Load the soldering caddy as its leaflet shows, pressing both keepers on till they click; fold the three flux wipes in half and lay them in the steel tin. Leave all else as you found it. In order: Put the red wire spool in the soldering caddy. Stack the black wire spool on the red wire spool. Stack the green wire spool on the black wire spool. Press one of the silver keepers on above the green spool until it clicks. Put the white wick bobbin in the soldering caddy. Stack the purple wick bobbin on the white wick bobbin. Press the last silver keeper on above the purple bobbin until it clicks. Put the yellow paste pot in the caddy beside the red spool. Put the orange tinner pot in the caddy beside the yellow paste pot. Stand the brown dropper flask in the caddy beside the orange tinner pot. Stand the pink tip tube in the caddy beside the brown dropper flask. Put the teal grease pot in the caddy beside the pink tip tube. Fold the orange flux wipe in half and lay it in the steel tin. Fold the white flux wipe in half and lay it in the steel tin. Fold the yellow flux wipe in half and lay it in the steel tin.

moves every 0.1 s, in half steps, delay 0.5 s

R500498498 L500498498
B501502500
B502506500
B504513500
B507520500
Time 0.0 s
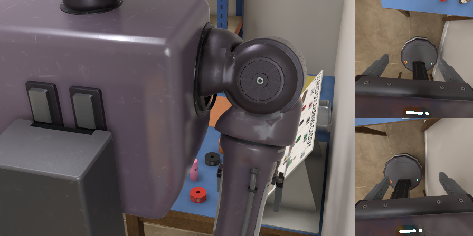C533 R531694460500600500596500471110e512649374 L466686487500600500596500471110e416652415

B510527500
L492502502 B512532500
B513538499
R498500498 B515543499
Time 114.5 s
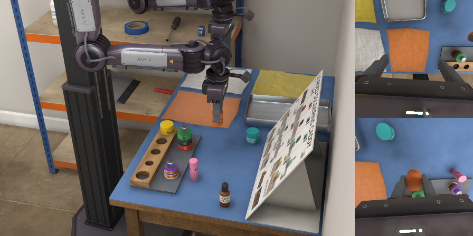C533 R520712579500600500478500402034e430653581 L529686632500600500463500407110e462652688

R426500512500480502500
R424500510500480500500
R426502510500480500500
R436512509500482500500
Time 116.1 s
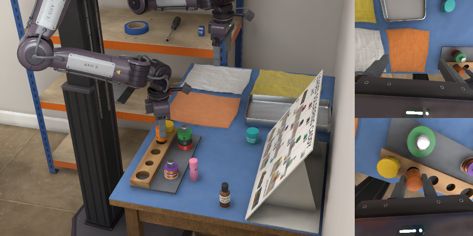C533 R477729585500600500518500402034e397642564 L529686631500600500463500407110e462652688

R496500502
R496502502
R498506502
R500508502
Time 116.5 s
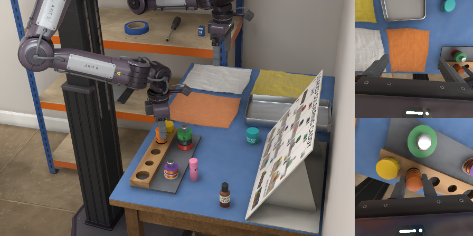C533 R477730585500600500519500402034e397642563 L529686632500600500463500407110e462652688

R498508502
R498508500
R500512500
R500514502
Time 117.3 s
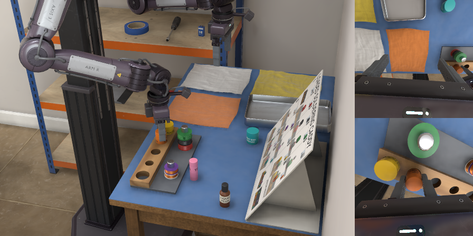C533 R477732585500600500519500402034e398642562 L529686632500600500463500407110e462652688

hold
hold
R500500500500500500505
hold
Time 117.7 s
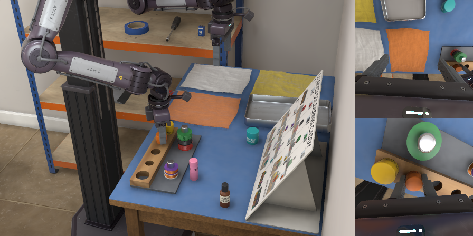C533 R477735585500600500519500402034e400643561 L529686632500600500463500407110e462652688

hold
R498500502
hold
hold
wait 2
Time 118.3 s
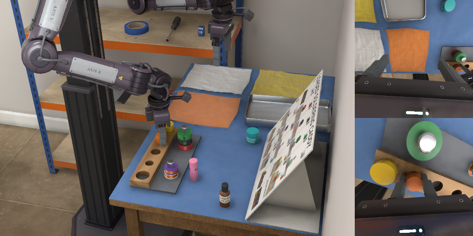C533 R477736585500600500519500402034e400643561 L529686632500600500463500407110e462652688

R498490502
R498480500
R498466502
R498454502
R502444496
R501444488
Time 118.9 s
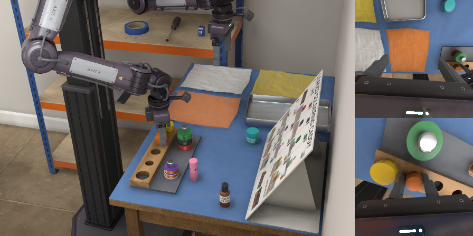C533 R477736585500600500519500402039e400643561 L529686632500600500463500407110e462652688

R507458470
R512474449
R515486439
R519492437
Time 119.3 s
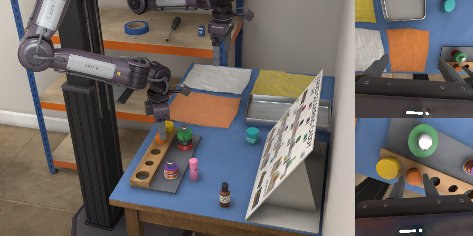C533 R477729585500600500519500402039e397642563 L529686632500600500463500407110e462652688

R531496444
R544496452
R554498457
R558498459
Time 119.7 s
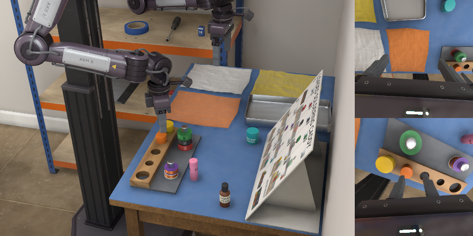C533 R478720580500600500519500402039e394643574 L529686632500600500463500407110e462652688

R556498457
R554498455500504500500
R548500452500510500500
R541500446498514500503
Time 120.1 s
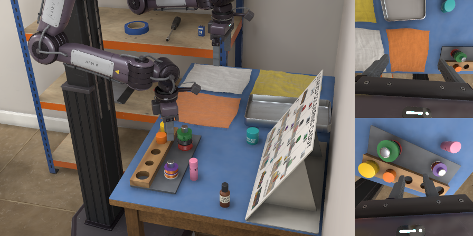C533 R486718566500600500519500402039e403647583 L529686632500600500463500407110e462652687

R537500442498518500500
R535500438500522498500
R533500438500522498500
R533500440498522500500
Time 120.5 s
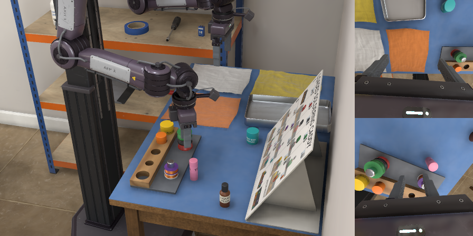C533 R498718556500600501517501402039e418652583 L529686632500600500463500407110e462652688

R535500440498522500500
R535500438500522500503
R535500440500522500500
R533500440498520498500
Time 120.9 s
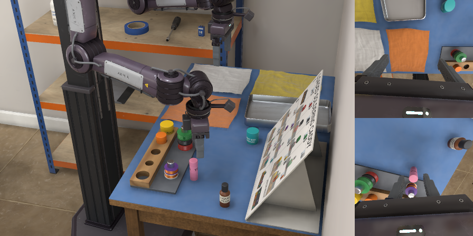C533 R507719543500600500504500400042e429653578 L529686632500600500463500407110e462652688

R530502449498518498500
R524502457500516500500
R515504473500510500500
R505504488
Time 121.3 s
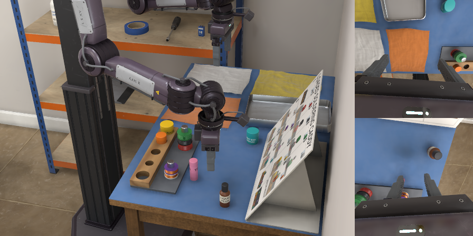C533 R515719529500600501487500401045e439652570 L529686632500600500463500407110e462652688

R502502498
hold
hold
hold
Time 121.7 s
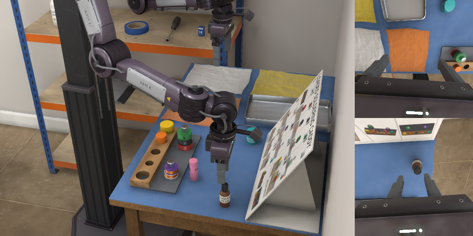C533 R522720517500600501473500404045e448649562 L529686631500600500463500407110e462652688

R498498502500502500500
R498500502
R498504504
R498510504
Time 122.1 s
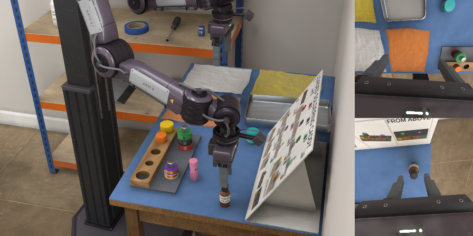C533 R523721515500600500472500404045e449648560 L529686632500600500463500407110e462652688

R498520502
R498532502500500500497
R500542502
R500546502
R498542502
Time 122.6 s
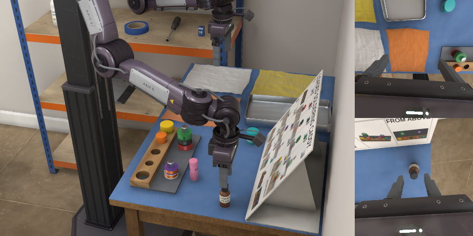C533 R523722515500600500471500404045e449648560 L529686631500600500463500407110e462652688

R498536502
R498524502
R498514502
hold
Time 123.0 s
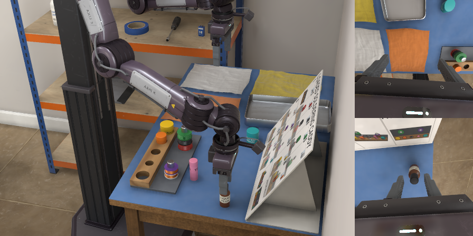C533 R523729516500600501471500404042e450647558 L529686632500600500463500407110e462652688

R498498502
hold
R498498504500500500497
hold
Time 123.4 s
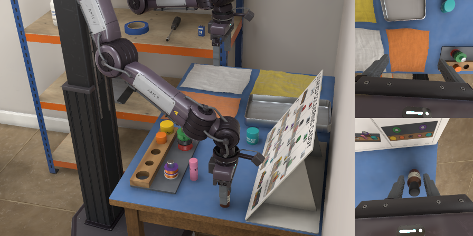C533 R523738516500600501471500404042e452645556 L529686631500600500463500407110e462652688

hold
hold
hold
R498498502498500498497
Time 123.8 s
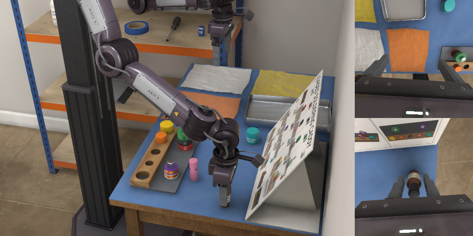C533 R523738516500600500471500404042e453645555 L529686631500600500463500407110e462652688

hold
R498498502500500500497
hold
R498498502500500500497
R498498502
